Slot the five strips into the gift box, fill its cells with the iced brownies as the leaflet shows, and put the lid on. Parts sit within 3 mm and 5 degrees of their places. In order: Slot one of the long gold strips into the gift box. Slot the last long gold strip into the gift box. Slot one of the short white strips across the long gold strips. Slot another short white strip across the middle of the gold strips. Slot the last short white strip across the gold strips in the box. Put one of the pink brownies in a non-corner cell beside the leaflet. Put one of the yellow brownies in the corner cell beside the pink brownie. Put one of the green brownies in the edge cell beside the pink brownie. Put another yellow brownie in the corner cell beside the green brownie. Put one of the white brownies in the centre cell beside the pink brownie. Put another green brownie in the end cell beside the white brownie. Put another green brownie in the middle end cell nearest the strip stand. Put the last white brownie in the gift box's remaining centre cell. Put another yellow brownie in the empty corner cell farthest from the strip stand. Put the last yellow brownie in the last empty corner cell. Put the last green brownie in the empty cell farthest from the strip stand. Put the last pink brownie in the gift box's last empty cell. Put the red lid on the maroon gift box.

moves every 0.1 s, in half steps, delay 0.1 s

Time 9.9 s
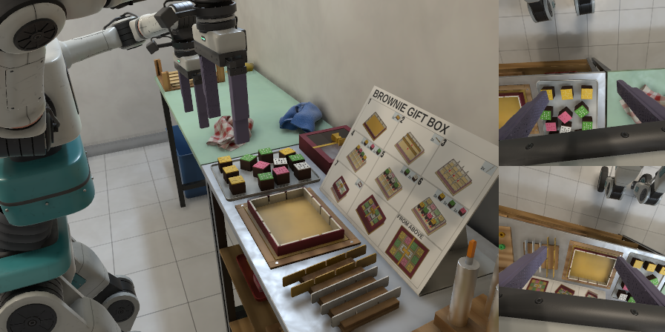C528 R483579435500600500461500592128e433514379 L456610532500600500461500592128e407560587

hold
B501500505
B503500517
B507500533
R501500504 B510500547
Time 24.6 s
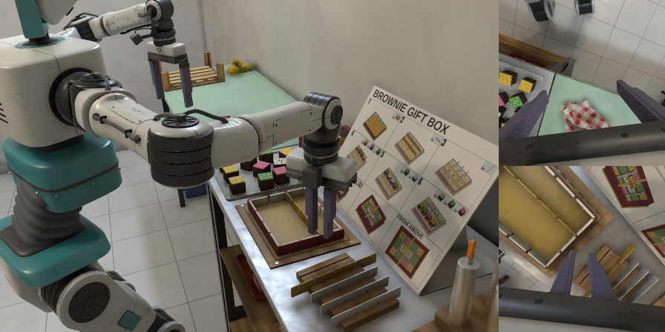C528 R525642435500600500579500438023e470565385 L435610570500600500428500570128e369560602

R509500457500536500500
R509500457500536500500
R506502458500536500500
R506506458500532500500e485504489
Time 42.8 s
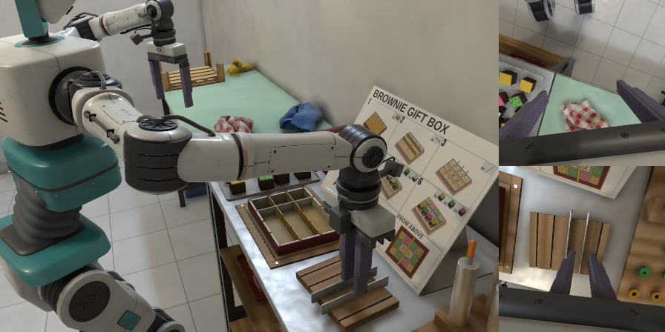C528 R535644401500600500543500410024e464564381 L435610570500600500428500570128e369560602

R510532503
R507536504
R502530501
R500516500
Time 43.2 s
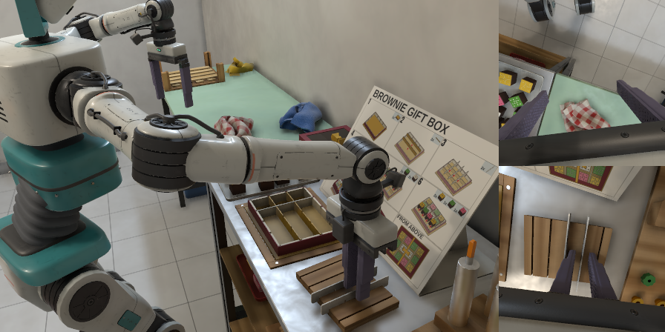C528 R536651402500600500543500410024e466564382 L435610570500600500428500570128e369560602

R500504500
hold
R500500500500500500476
hold
R500500500
hold
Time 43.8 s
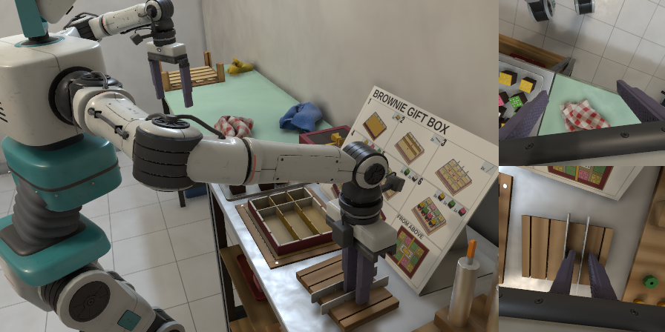C528 R536652402500600500543500410024e466564383 L435610570500600500428500570128e369560602

hold
hold
hold
hold
R500474500
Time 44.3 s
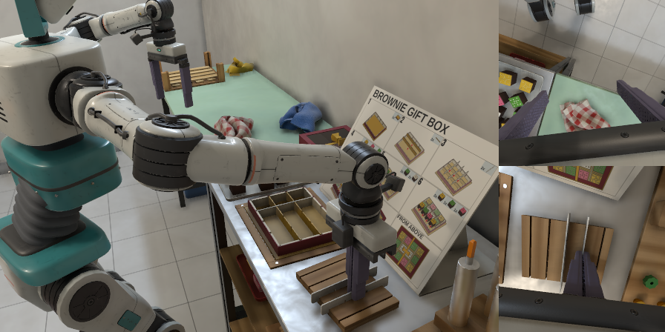C528 R536652402500600500543500410001e466564383 L435610570500600500428500570128e369560602

R498448506
R488440534500502500500e488504492
R479448563500504500500
R473464582500506500500
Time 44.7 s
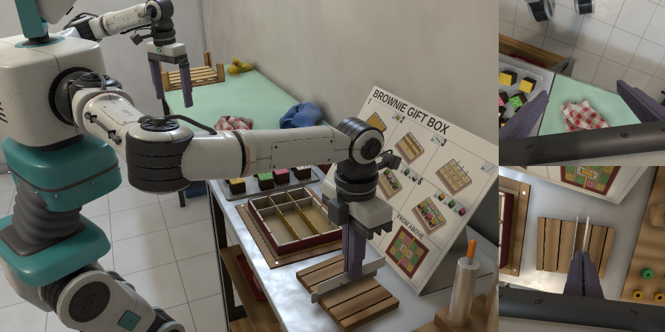C528 R534640409501600500541500409001e464564381 L435610570500600500428500570128e369560602

R468482593499506502500
R467498596501506502500
R467506596502506501500
R467508596502506501500
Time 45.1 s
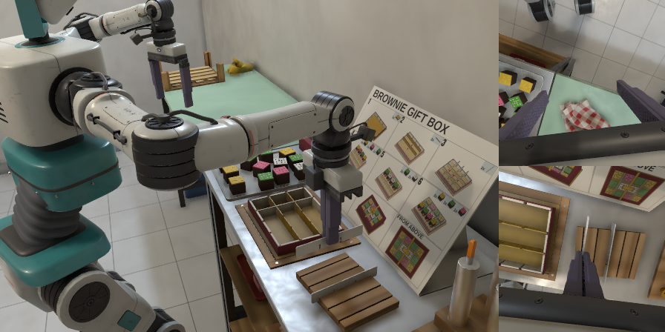C528 R526638430501600500537499407001e468564384 L435610570500600500428500570128e369560602

R467506596
R469504597501506502500
R467502596499506502500
R468508593500506500500
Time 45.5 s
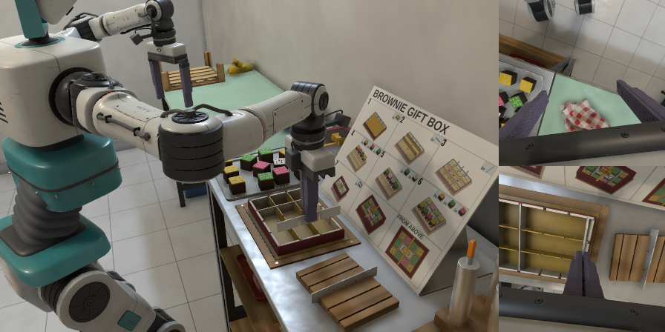C528 R519639452500600499533499406001e477565391 L435610570500600500428500570128e369560602

R473516584
R479520563502502501500
R485520542502502501500
R492512520
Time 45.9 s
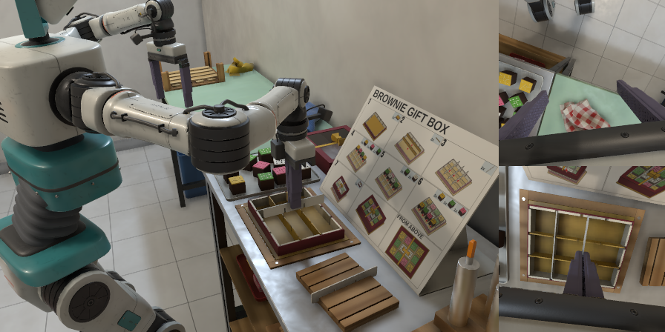C528 R514643466500600500531500405001e484568398 L435610570500600500428500570128e369560602

R498504506
hold
hold
R502510501
R502522501
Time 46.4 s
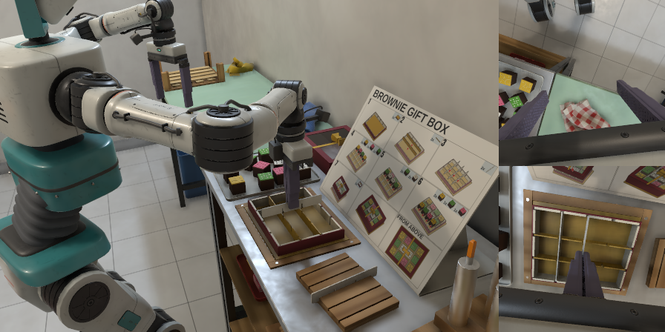C528 R514644467500600500530500405001e484568399 L435610570500600500428500570128e369560602

R500526500
R501524498
R500526500
R500526500
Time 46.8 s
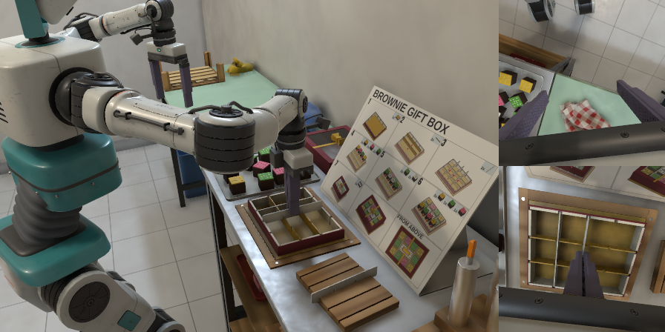C528 R514650467500600500531500405001e485569400 L435610570500600500428500570128e369560602

R500516500
hold
hold
R500502500500500500515
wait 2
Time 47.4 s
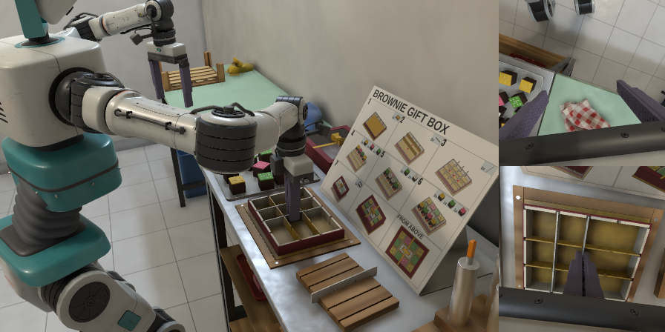C528 R514652467500600500531500405001e485569400 L435610570500600500428500570128e369560602

hold
hold
hold
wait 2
R501472498
